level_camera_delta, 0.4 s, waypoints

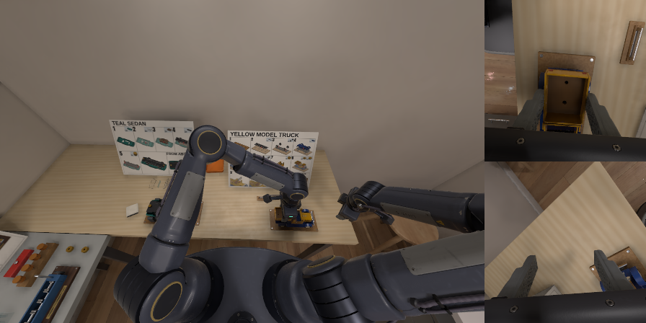R 411 650 277, 19 95 24, -57 31 -76, 72. L 174 697 278, 0 100 0, 4 0 100, 52. Base. Camera 1583, 0 78 63, 100 0 0

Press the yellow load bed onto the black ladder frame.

R500500500500500500500 L502501500500500499491 B500500500
